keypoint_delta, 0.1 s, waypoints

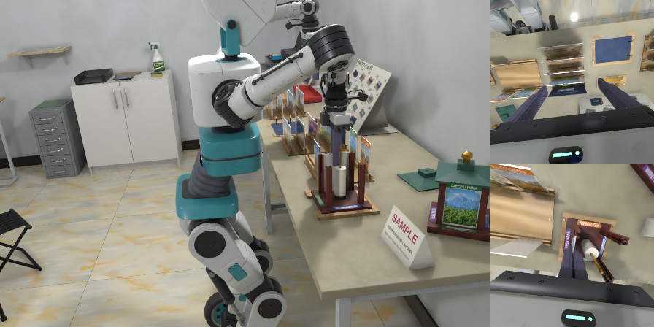R 245 518 1248, 0 100 0, 8 0 -100, 2. L 244 342 1770, 0 100 0, -13 0 99, 128. Base. Camera 634, -3 37 93, 100 7 0

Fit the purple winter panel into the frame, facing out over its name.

R501503500498500495498500504 L500500500 B500500500
